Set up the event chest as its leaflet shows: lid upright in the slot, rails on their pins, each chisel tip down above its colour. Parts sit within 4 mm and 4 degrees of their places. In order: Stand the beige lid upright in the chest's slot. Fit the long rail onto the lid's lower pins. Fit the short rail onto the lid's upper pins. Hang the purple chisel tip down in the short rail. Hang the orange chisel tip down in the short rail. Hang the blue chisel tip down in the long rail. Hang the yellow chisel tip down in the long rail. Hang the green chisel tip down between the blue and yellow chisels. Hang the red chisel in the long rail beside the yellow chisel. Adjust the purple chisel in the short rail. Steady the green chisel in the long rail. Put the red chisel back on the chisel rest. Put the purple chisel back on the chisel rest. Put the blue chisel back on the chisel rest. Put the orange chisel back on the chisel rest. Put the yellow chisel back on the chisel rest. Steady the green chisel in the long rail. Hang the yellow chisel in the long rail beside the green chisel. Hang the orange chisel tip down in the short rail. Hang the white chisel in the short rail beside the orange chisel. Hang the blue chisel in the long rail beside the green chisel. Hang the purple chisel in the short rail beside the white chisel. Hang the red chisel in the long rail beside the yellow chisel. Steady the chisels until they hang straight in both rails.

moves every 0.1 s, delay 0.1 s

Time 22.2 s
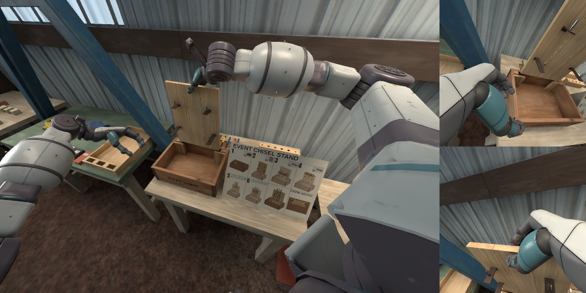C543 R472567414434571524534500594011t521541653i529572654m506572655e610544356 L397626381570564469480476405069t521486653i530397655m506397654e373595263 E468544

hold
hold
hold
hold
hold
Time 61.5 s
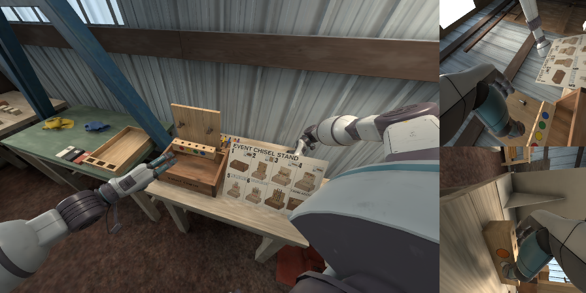C543 R593672397423563514474490404057t521520653i530597654m506597654e633563335 L447612341532548582428568488074t521489653i530395655m506394654e345579206 E468544

R498506501
hold
hold
Rt500502500i500499500m500499500
Rt500506500i500495500m500495500
Rt500509500i500492500m500492500
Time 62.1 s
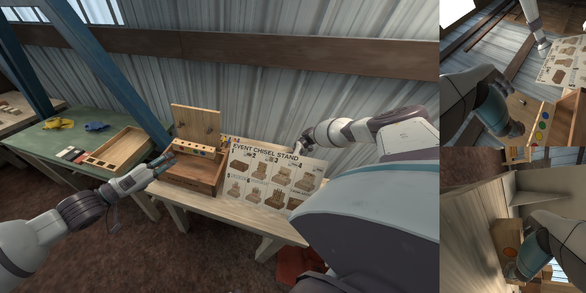C543 R592675397424563514474490404057t522520653i530597654m506597654e632566337 L447612341532548582428568488074t521489653i530395655m506394654e345579206 E468544

Rt500510500i500490500m500490500
Rt500505500
Rt500503500i500499500m500501500
Rt501512497i500495498m500499498
Rt502521494i499489497m501496498
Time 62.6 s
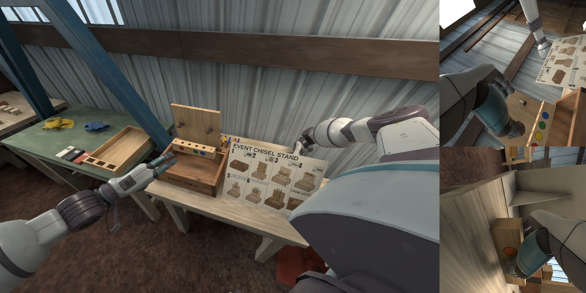C543 R592675397424563514474490404039t522528653i530587654m506588654e632565337 L447612341532548582428568488074t521489653i530395655m506394654e345579206 E468544

Rt502521494i499487497m501494498
R500500500t501522494i499484496m500491498
Ri500483496
hold
hold
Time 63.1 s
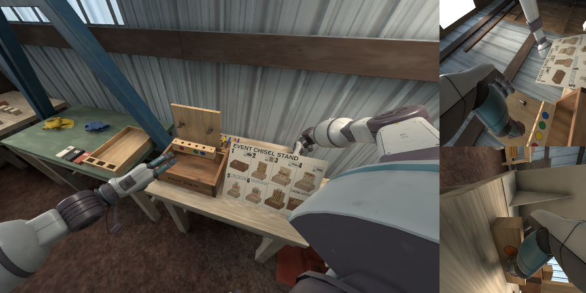C543 R592675397424563514474490404035t522532652i530587654m506587654e632566337 L447612341532548582428568488074t521489653i530395655m506394654e345579206 E468544

R500496500
R500491500
R499482501501499500500
R497476502502497501500
R492469504505494503500
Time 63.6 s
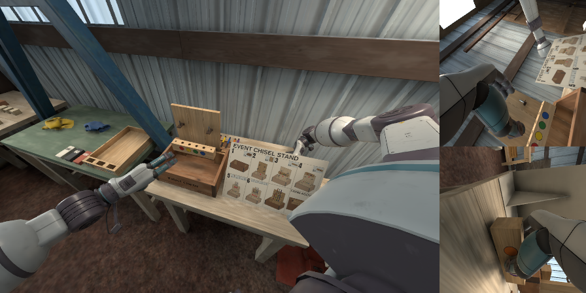C543 R591672397424563514475490404035t522532652i530586654m506587654e633563335 L447612341532548582428568488074t521489653i530395655m506394654e345579206 E468544

R485466507508491504500
R474462512510488505500
R466461516511487506500
R458461518511487506500
R455461518510488506500
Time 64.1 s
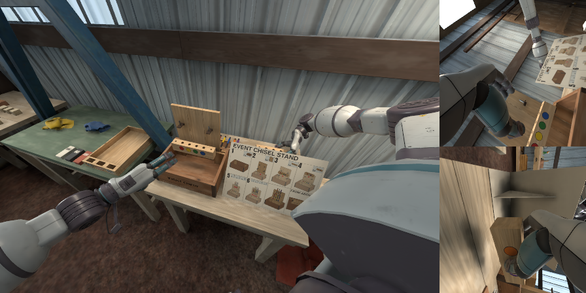C543 R581654402418556509491503400035t522532652i530586654m506587654e636557334 L447612341532548582428568489074t521489653i530395655m506394654e345579206 E468544

R454459516510489505500
R455457514510490505500e493490508
R456456510511490505500
R456455506512489505500
R458455500513487504500
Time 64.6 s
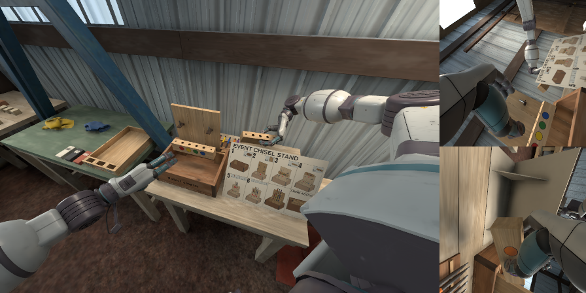C543 R559633409412548502509522403035t522532652i530586654m506587654e632553338 L447612341532548582428568489074t521489653i530395655m506394654e345579206 E468544

R461453494515485504500
R464455486517483504500
R467459479518482504500
R470464473518480503500
R472470470518479501500
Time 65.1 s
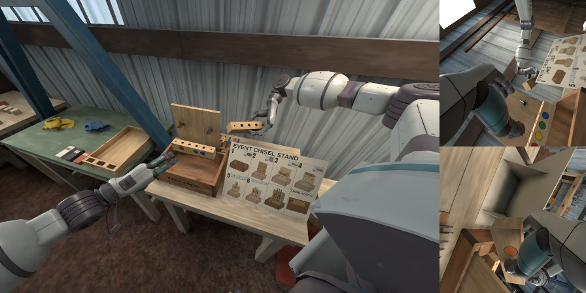C543 R539611405410544490532548419035t522532652i530586654m506587654e633548338 L447612341532548582428568488074t521489653i530395655m506394654e345579206 E468544

R471477470518478500500
R470483470517478499500
R468488470516478497500e492493508
R466493470516477496500
R462498472515476496500
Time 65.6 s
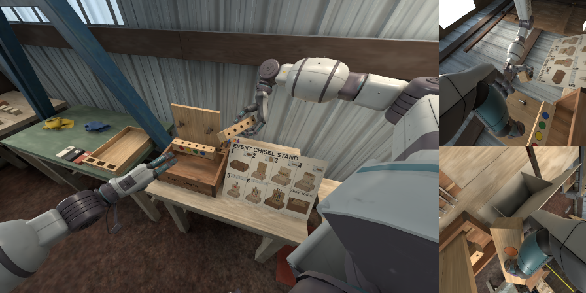C543 R524600389419551472558568455035t522532652i530586654m506587654e633545338 L447612341532548582428568488074t521489653i530395655m506394654e345579206 E468544

R458503473514476496500
R454506475512476496500
R450508476511475495500e457500532
R446512477509474495500e447500535
R443514478508474495500e440501535
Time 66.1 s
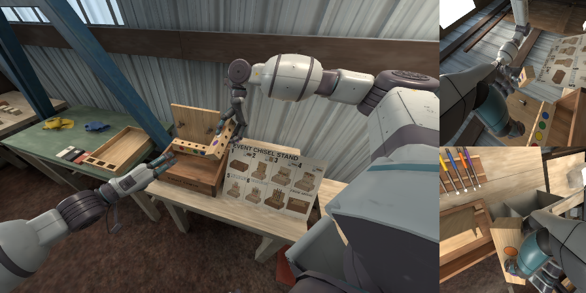C543 R503603375439565455573568500035t522532652i530586654m505587654e618545351 L447612341532548582428568488074t521489653i530395655m506394654e345579206 E468544

R441516480506474495500e434504534
R440519481505474495500e428505531
R439520483503474495500e423506527
R439518484502475496500e423505521
R445519486501478496500e428506515
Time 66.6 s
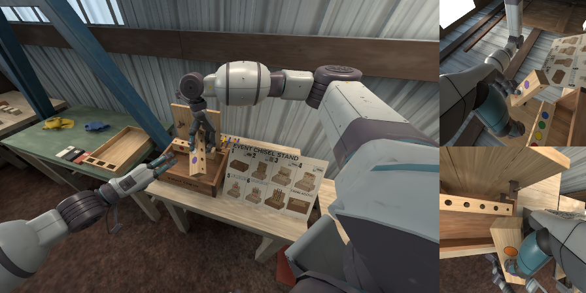C543 R475612364471575440569560541035t522532652i530586654m505587654e583547368 L447612341532548582428568488074t521489653i530395655m506394654e345579206 E468544

R453517487501482497500e438506509
R467511492501487498500
R479508494500492499500
R491504498
R498501499500499500500
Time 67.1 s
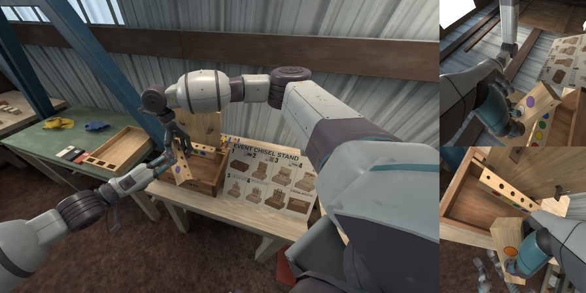C543 R454619359494576435557556561035t522532652i530586654m505587654e556549372 L447612341532548582428568488074t521489653i530395655m506394654e345579206 E468544

hold
hold
R500500500 L501503502
L502506505501500500500
L504510509
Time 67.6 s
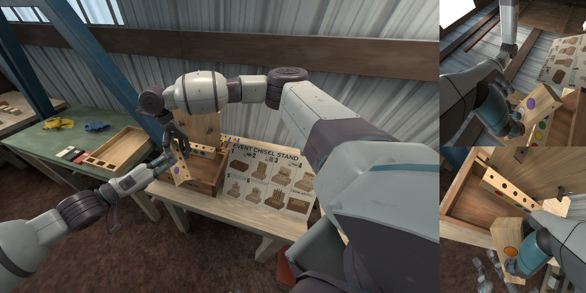C543 R454619359495576435556556561035t522532652i530586654m505587654e554549372 L447612342532548582428568488074t521489653i530395655m506394654e345579206 E468544

L506512512501499500500
L507512513
L507512512
L507510512501500501500
L508510511
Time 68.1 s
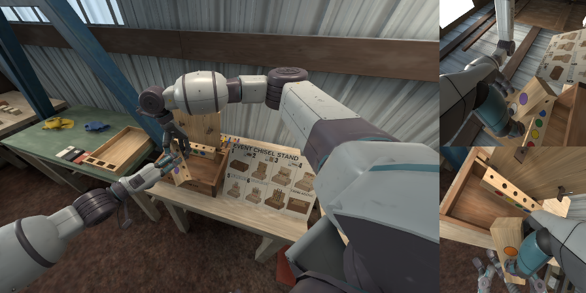C543 R454620359495576435556556561035t522532652i530586654m505587654e554549372 L450618347532547582428568489074t521489653i530395655m506394654e348586211 E468544

L507508509
L505506507
hold
hold
hold
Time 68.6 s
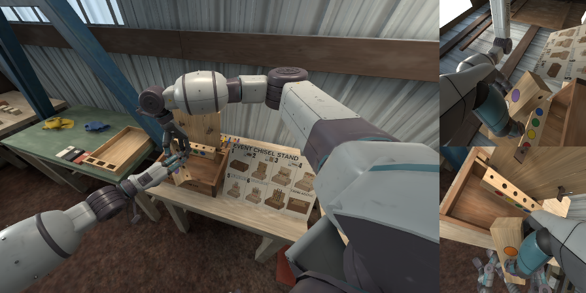C543 R454620359495576435556556561035t522532652i530586654m505587654e554549372 L453622351531547583427568489074t521489653i530395655m506394654e350590216 E468544

Lt500496500i500503500m500503500
Lt500493500i500507500m500507500
Lt500490500i500509500m500510500
Lt500489500i500510500m500511500
Lt500501500i500501500m500501500
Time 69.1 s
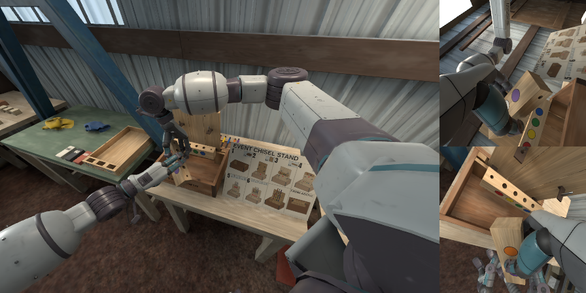C543 R454620359495576435556556561035t522532652i530586654m505587654e554550372 L453622351531547583427568489058t522481653i530403655m506403655e350590216 E468544

L500500500t500496499i500503499m500501499
Lt501487498i500509499m500503499
Lt502476495i500515497m500508498
Li500515497
Lt501476495i500518497m500511498
hold
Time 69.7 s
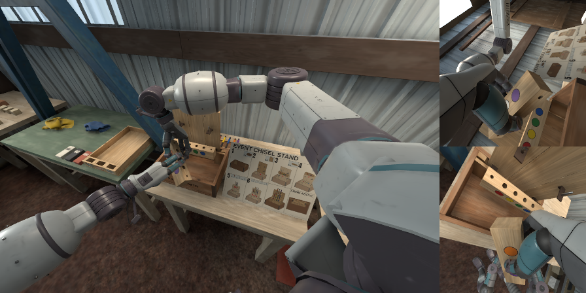C543 R454620359495576435556556561035t522532652i530586654m505587654e554550372 L453622351531547583427568489050t522476653i530406654m506405654e350590216 E468544

hold
Lm500509498
hold
Lt502477496i499516497
Rt501511498i500492499m500496499
Rt499500500i500499500m500499500 Lt502478496
Rt500499500i500501500m500501500 Lt501479496i500515497m501508498
hold
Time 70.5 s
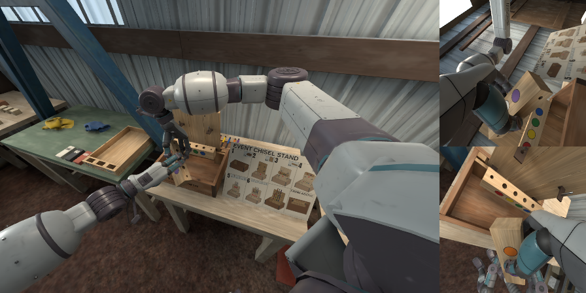C543 R454620359495576435556556561037t522530653i530587654m505588654e554550372 L453622351531547583427568489050t522477653i530406654m505406654e350590216 E468544

Rt500500499i500501500m500501500
R500500500t500499500m500501500 Lt501479496
Rt500495500i500504500m500505500
Rt500493501i500507500m500507500
Rm500505500
Rt500496500i500502500m500501500
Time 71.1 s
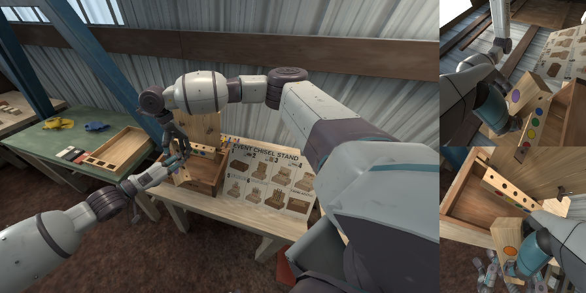C543 R454619359495576435556556561050t522524653i530594654m505595654e554549372 L453622351531547583427568489050t522477653i530407654m506406654e350590216 E468544

hold
Rt500499500
R501498501
R504493504
R508487509
R512482513e512485500
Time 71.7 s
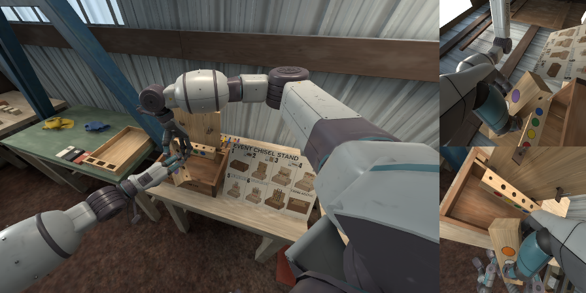C543 R455618360495576435556556561053t521521653i530595654m505595654e555549372 L453622351531547583427568489050t522477653i530407654m506406654e350590216 E468544

R512481513e512479500
R509483510e509479499
R506490506500500500500e506486499
R503495503
R501500501
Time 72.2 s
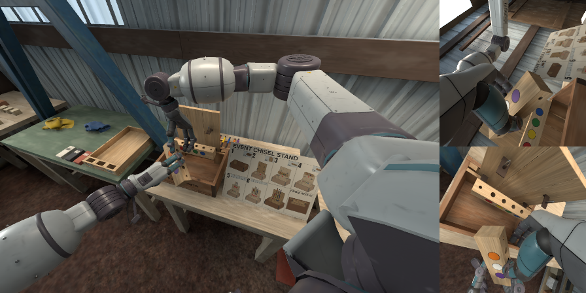C543 R459610365494576435556556561053t521521653i530595654m505595654e559541372 L452622352531547583427568489050t522477653i530407654m506406654e350590216 E468544

hold
hold
hold
R501500500499503501500t500502500i500499500m500499500
R502500501499507501500t500505500i500495500m500495500
R505501502497513502500t500508500i500492500m500492500
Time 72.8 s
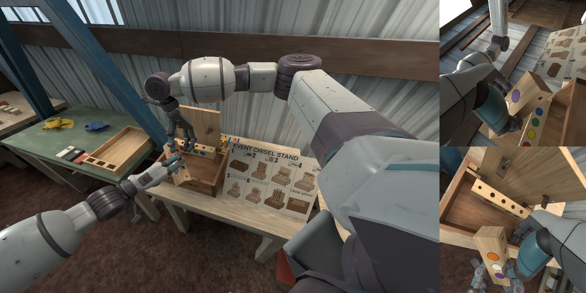C543 R459610365493576435557556560052t521522653i530594654m505594654e560541372 L453622351531547583427568489050t522477653i530407654m506406654e350590216 E468544

R507502502496517504500t500510500i500490500m500490500
R510502503495522505500t500511500i500490500m500489500
R511502503494525505500t500506500m500498500
R513502503493527504500t500505499m500498500
R514501502492528503500t500499500i499500500m500499500e536506492
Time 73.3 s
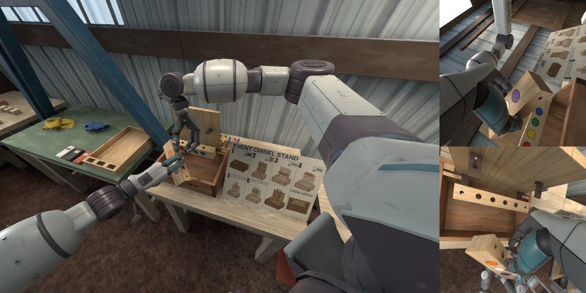C543 R462611366468570436569563535026t522535653i530581654m505581654e571545371 L453622351531547583427568489050t522477653i530407654m506406654e350590216 E468544

R516500502491528503500t500502500i500497500m500495500e537504491
R518500503491527502500t500499500i500499500m501500500e537504489
R520500503490526501500t501510497i500493498m500497499e537505488
R521497504490526501500t499500500i500499500m500499500 L500498500500500499500
R523499504489526500500t499499500m500500501 L498500500501501497500
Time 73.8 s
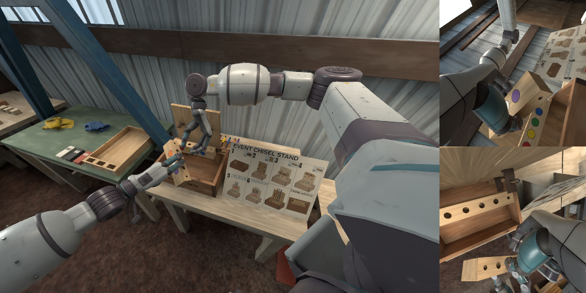C543 R468610368437560450572568491020t522538652i530577654m506580654e590547365 L453621351531547583427568489050t522477653i530407654m506406654e350590216 E468544

R524497504488525499500t500506499i500497499m500498499 L494498502503501494500
R526495505487525498500t502516496i500490497m500494498 L491495505505501490500
R527496506486524497500t502516496i499490497 L490493507507501486500
R528495507485524497500t499493502i500505502m500501501 L490489512509499482500
R528495508485523496500 L493485517510496479500
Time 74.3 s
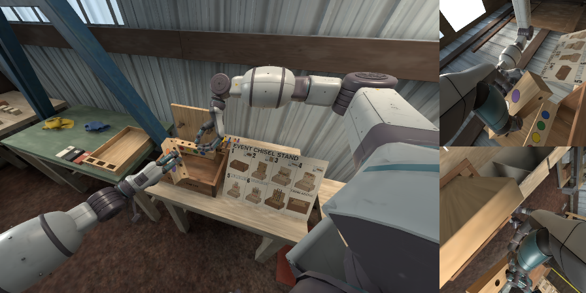C543 R480609371420554472559560446000t523551649i530568652m506574653e608549357 L450619353539537585437577495050t522477653i530407654m506406654e351592216 E468544

R527494510485523495500 L499482523511492478500
R527494511484523495500e524495484 L505479526511488479500
R526495513484523495500 L512477530509484480500e550565509
R525495515485523495500 L517474532507482481500e562568512
R523496516485523495500 L521473535506481482500e575569517
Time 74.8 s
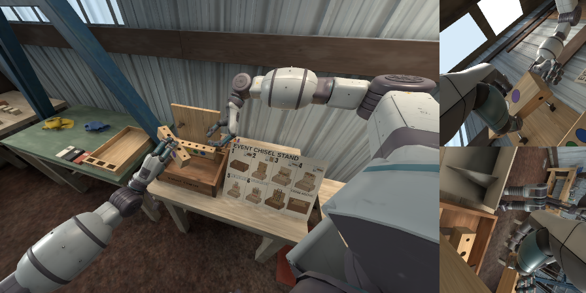C543 R494606377417555492533536413017t521539653i530577654m506577654e622547348 L450609365534509594468595503050t522477653i530407654m506406654e367617218 E468544

R521497516485522494500 L523475536504480483500e578560525
R520498517486522494500 L525479538502480485500e577548532
R518498519486522494500 L526482540501480487500t502479496i499514498e572534539
R518500520486522494500 L524489539500483490500e564522540
R517500521485523494500 L521495537499486493500e552511538
